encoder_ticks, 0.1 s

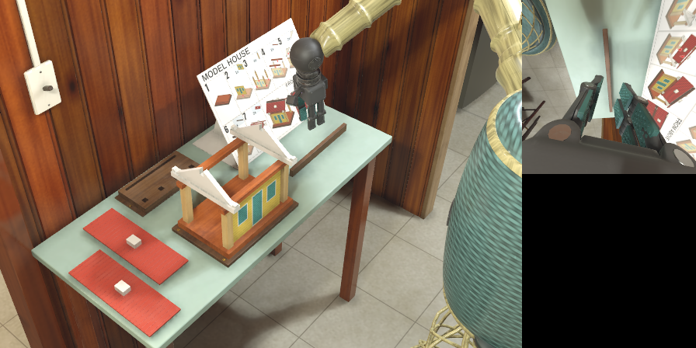R joints 130 53 33 117 95 71 -3, 639 -385 164, -3 -21 -98, 81 -58 9, 31. Torso joints 665. Camera 168 1061 1302, 30 -68 -67, -92 -40 0
3528,2657,2426,3374,3132,2857,2013,31,665

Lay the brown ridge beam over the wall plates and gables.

3512,2658,2404,3365,3108,2862,1912,31,665
